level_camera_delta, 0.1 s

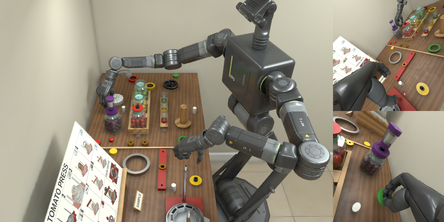R -309 1124 1447, 0 100 0, -54 0 -84, 9, tips 15 32 124, 24 56 126, 6 58 125, -10 40 59, -21 40 53. L 91 985 923, 0 100 1, 91 0 -42, 60, tips 15 -9 124, 24 -85 125, 6 -85 125, -10 -40 66, -21 -39 59. Base. Camera 1191, 0 63 78, 100 0 0

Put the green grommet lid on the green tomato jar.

R534459523499493500491t502513496i498492497m500493497r500501499l500501499 L500500500500500500499t500500500i500499500m500500500r500500500l501500500 B500500500
